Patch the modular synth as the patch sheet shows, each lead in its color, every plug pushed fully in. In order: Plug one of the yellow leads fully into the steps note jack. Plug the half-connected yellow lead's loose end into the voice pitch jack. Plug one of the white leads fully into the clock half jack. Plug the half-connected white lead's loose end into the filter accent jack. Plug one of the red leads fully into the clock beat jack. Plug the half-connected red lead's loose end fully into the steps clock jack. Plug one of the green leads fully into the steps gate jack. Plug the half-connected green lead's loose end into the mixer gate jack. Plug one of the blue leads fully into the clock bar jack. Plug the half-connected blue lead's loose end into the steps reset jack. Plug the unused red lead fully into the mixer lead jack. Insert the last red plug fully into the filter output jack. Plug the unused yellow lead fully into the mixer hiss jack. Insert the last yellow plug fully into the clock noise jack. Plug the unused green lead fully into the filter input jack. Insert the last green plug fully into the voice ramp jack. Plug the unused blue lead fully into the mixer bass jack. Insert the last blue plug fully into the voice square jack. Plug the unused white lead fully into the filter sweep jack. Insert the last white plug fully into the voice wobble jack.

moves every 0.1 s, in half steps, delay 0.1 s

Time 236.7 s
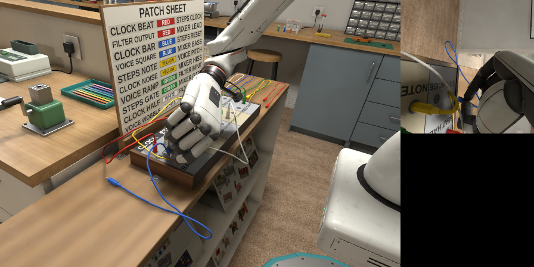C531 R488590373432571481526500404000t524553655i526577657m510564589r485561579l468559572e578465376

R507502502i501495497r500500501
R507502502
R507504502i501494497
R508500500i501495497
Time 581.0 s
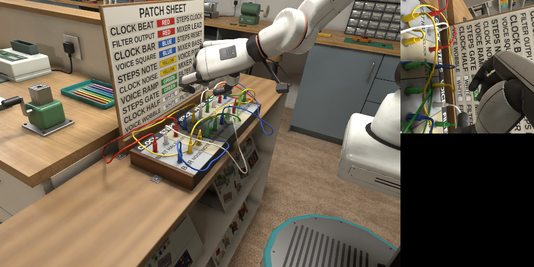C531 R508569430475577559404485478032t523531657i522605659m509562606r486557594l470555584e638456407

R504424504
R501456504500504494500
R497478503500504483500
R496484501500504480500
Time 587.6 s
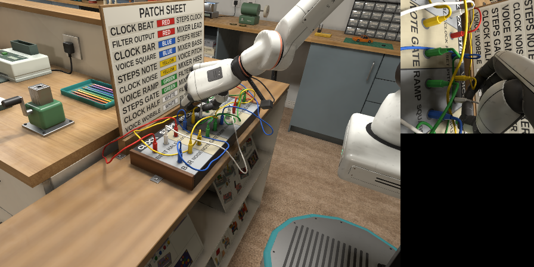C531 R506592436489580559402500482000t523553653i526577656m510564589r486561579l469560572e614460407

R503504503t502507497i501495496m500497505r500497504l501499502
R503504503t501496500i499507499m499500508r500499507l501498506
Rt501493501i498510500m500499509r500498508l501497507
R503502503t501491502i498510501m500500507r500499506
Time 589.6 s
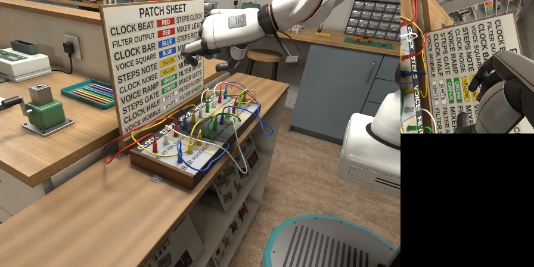C531 R508556431473576559404482479030t523531656i523603658m509562606r486557593l469555585e645455407

R497482500500504480500
R499484499499504479500
R499488499499502484500
hold
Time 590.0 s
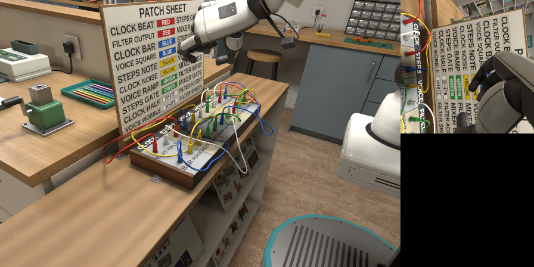C531 R508552430488580559402499482030t523531656i523603658m509562606r486557593l469555585e641455407

R503498500
hold
hold
hold
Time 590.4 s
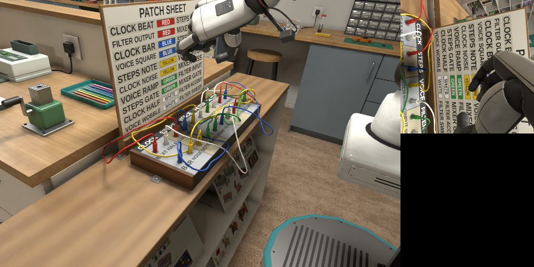C531 R508552430489580559402500482030t523531656i523603658m509562606r486557593l469555585e641455407

hold
hold
hold
hold
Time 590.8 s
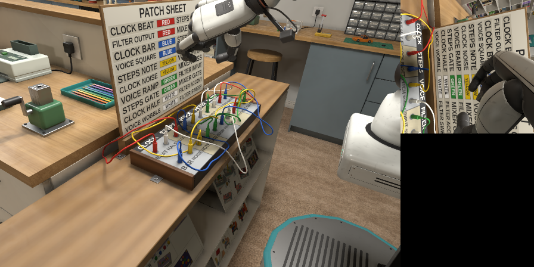C531 R508552430489580559402500482030t523531656i523603658m509562606r486557593l469555585e641455407

hold
hold
hold
hold
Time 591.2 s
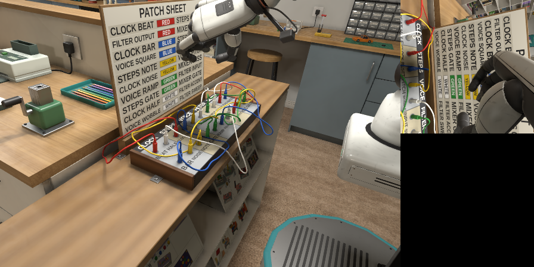C531 R508552430489580559402500482030t523531656i523603658m509562606r486557593l469555585e641455407

done
